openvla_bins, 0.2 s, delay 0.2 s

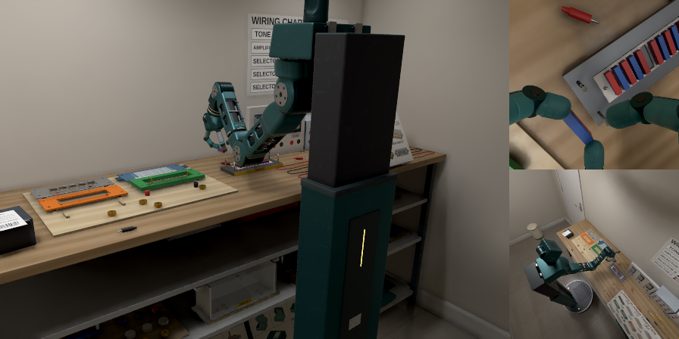R -116 -85 1643, 26 84 47, 90 -3 -44, 38, tips 0 -31 137, 18 10 132, -27 15 137. Base. Camera 503, 2 -96 -29

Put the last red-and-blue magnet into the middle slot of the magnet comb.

161 133 147 128 132 130 41 128 128 128 128 128 128 128 128 128 128 128 128
